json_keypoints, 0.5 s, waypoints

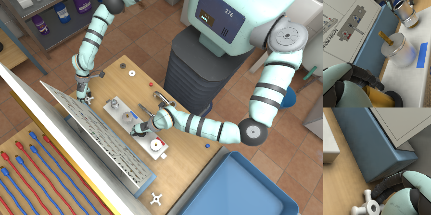R 595 -248 14, 0 0 -100, 89 46 0, 36, tips 13 14 105, 20 62 105, 5 62 105. L 519 63 52, 6 1 -100, -84 54 -4, 41, tips 13 -9 105, 20 -62 106, 5 -62 105. Base. Camera 653 234 881, -32 -21 -92, -71 70 9
{"right": {"points": [595.3, -248.5, 134.1, 570.4, -260.8, 14.1, 620.1, -235.3, 14.2], "thumb": [12.9, 13.6, 104.7], "index": [20.4, 62.3, 105.4], "middle": [5.3, 61.8, 105.4]}, "left": {"points": [512.2, 62.8, 171.9, 493.2, 79.9, 50.7, 544.4, 47.1, 53.4], "thumb": [13.1, -8.8, 104.5], "index": [20.5, -62.4, 105.8], "middle": [4.7, -62.0, 105.3]}, "base": [0.0, 0.0, 0.000]}

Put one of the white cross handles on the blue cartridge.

{"right": {"points": [595.3, -248.5, 133.6, 581.9, -254.9, 13.6, 608.4, -241.2, 13.6], "thumb": [13.0, 22.3, 104.8], "index": [20.4, 52.0, 105.4], "middle": [5.3, 52.5, 105.5]}, "left": {"points": [506.8, 73.4, 254.0, 485.5, 91.6, 132.7, 541.0, 56.0, 135.6], "thumb": [13.2, -10.0, 104.5], "index": [20.4, -68.9, 105.8], "middle": [5.7, -68.3, 105.4]}, "base": [0.0, 0.0, -0.001]}
